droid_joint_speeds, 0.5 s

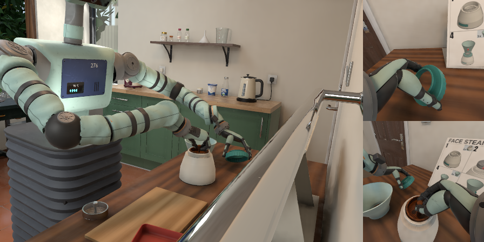R joints 66 18 -60 87 -146 53 -125, 481 171 121, -24 60 -77, 92 38 0, 8, tips 12 27 104, 18 48 106, 3 48 105. L joints 25 68 -34 100 44 -41 107, 554 348 56, 34 -51 -79, -83 -56 0, 81, tips 12 11 103, 18 -89 104, 3 -87 106. Torso joints 250. Base. Camera 919 -658 417, -52 83 -22, 84 54 6

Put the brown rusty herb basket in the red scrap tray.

[0.10, 0.04, 0.03, 0.08, 0.03, 0.10, 0.04, 1.00, 0.002, -0.001, 0.000, 0.001, -0.002, 0.000, 0.000, 0.000, 0.000, 0.00, 0.00, 0.00, 0.00, 0.00, 0.00, 0.00, 0.12, -0.002, 0.001, -0.001, 0.000, 0.000, 0.000, 0.000, 0.000, 0.000, 0.000, 0.000, 0.000, 0.000]
